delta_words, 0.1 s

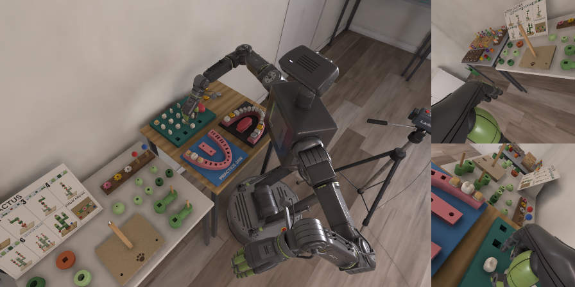R -120 1044 953, 1 100 -1, -67 0 -75, 23, tips 15 20 125, 15 74 126, 7 43 74, -10 40 66, -22 39 59. L 122 797 186, 0 100 0, 98 0 18, 96, tips 15 12 123, 21 -106 124, 4 -106 125, -13 -107 122, -28 -104 102. Base. Camera 1124, 1 80 61, 100 -1 0

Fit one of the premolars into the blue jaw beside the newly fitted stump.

R right 1 down 2 near 1 tipaway 0 close 2t500502500i500497500m500500500r500500500l500500500 L right 0 B500500500
